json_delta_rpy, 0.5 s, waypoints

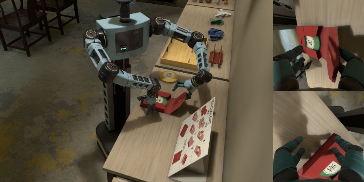R 350 11 42, -21 -5 -98, -97 12 20, 78, tips 19 -47 131, 19 47 131, -19 47 131, -19 -47 131. L 399 229 119, -46 -39 -80, 61 51 -60, 78, tips 19 48 130, 19 -46 129, -19 -47 129, -19 48 129. Base. Camera 1360 -660 1157, -67 39 -63, 48 87 2

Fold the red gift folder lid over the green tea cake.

{"right": {"position": {"x": 1.8, "y": -0.6, "z": -6.0}, "rotation": {"roll": -0.9, "pitch": -0.4, "yaw": -0.7}, "grip": 0.69, "thumb": {"thumb_x": 0.0, "thumb_y": -0.1, "thumb_z": 0.0}, "middle": {"middle_x": 0.0, "middle_y": -20.9, "middle_z": 0.1}, "ring": {"ring_x": 0.0, "ring_y": 0.2, "ring_z": 0.0}}, "left": {"position": {"x": -65.8, "y": -54.2, "z": 20.6}, "rotation": {"roll": -3.5, "pitch": 4.3, "yaw": -0.3}, "grip": 1.00, "thumb": {"thumb_x": 0.0, "thumb_y": 18.1, "thumb_z": 1.7}, "index": {"index_x": 0.0, "index_y": -19.8, "index_z": 1.8}, "middle": {"middle_x": 0.0, "middle_y": -20.0, "middle_z": 1.8}, "ring": {"ring_x": 0.0, "ring_y": 26.7, "ring_z": -0.1}}, "base": {"forward": -0.1, "left": -0.1, "turn_left": 0.0}}
